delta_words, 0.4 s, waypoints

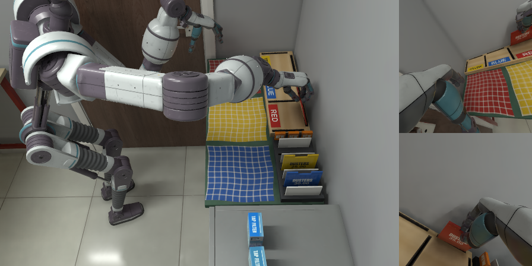R 326 991 948, 34 94 0, 94 -34 -3, 0, tips 22 46 153, 31 65 155, 6 67 154. L -46 923 1239, 0 100 0, -91 0 -41, 119, tips 21 14 152, 30 -130 154, 6 -130 154. Base. Camera 1125, -6 78 62, 100 8 0

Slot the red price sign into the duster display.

R left 1 down 4 tipaway 0t502519493i498487495m501494497 L right 0
